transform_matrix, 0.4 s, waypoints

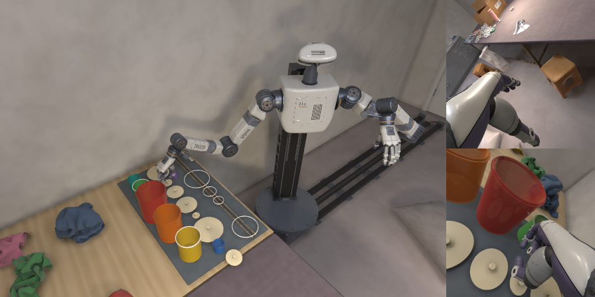R 301 -760 109, 2 1 -100, 58 -82 0, 6, tips 17 32 106, 18 63 108, 6 43 74, -10 40 66, -22 39 59. L 441 250 342, 0 0 -100, -100 0 0, 96, tips 15 12 123, 21 -106 124, 4 -106 125, -13 -107 122, -28 -104 102. Base. Camera 1499 -494 1253, -78 2 -62, 4 100 -2
right matrix: 0.815 0.579 0.018 0.301 0.579 -0.815 0.011 -0.760 0.021 0.001 -1.000 0.109; gripper: 0.006; thumb: 0.017 0.032 0.106; index: 0.018 0.063 0.108; middle: 0.006 0.043 0.074; ring: -0.010 0.040 0.066; little: -0.022 0.039 0.059
left matrix: 0.000 -1.000 0.000 0.441 -1.000 0.000 0.001 0.250 -0.001 0.000 -1.000 0.342; gripper: 0.096; thumb: 0.015 0.012 0.123; index: 0.021 -0.106 0.124; middle: 0.004 -0.106 0.125; ring: -0.013 -0.107 0.122; little: -0.028 -0.104 0.102
base: 0.000 0.000 0.000

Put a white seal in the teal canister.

right matrix: 0.816 0.578 0.004 0.296 0.577 -0.816 0.009 -0.616 0.008 -0.005 -1.000 0.069; thumb: 0.018 0.031 0.106; index: 0.018 0.062 0.108; middle: 0.006 0.044 0.074; little: -0.021 0.039 0.059
left matrix: 0.000 -1.000 0.001 0.440 -1.000 0.000 0.000 0.250 0.000 -0.001 -1.000 0.342
